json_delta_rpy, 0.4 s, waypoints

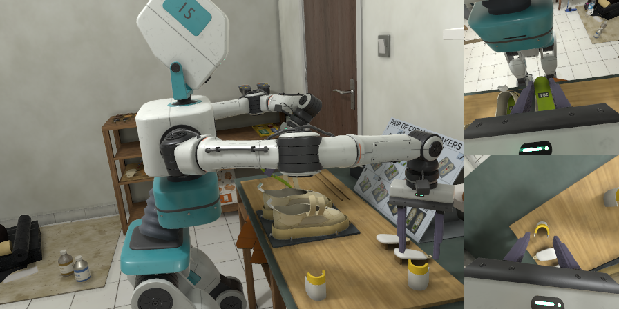R 576 -387 104, 0 0 -100, -77 63 0, 62. L 311 76 192, -62 -1 -78, -3 100 0, 41. Base. Camera 83 -1161 635, 9 95 -29, 99 -12 -10

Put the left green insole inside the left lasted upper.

{"right": {"position": {"x": 1.0, "y": 0.2, "z": -21.3}}, "left": {"position": {"x": 26.2, "y": 0.2, "z": -52.1}, "rotation": {"roll": -0.3, "pitch": -0.5, "yaw": -0.6}, "grip": 0.31}, "base": {"forward": -0.1, "left": 0.0, "turn_left": 0.0}}
